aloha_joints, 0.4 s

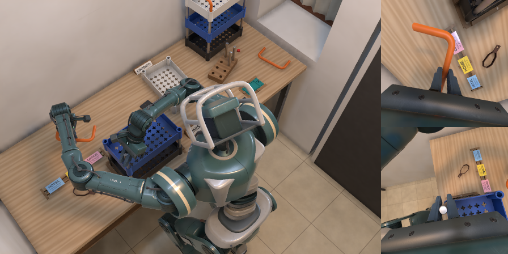R joints 88 -14 -69 91 80 -83 13, 296 244 978, 1 50 -87, 100 1 2, 13. L joints 92 38 -91 60 92 -90 -111, 590 309 852, -1 -1 -100, -73 68 0, 13. Torso joints 277. Base. Camera -396 547 2317, 40 -37 -84, -67 -74 1
[1.598, 0.665, -1.597, 1.046, 1.604, -1.577, -1.942, 0.11, 1.530, -0.252, -1.200, 1.589, 1.399, -1.450, 0.225, 0.12, 0.277, 0.000, 0.000, 0.000]

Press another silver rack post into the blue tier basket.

[1.601, 0.666, -1.596, 1.048, 1.605, -1.578, -1.941, 0.00, 1.528, -0.253, -1.198, 1.584, 1.405, -1.453, 0.218, 0.23, 0.276, 0.000, 0.000, 0.000]
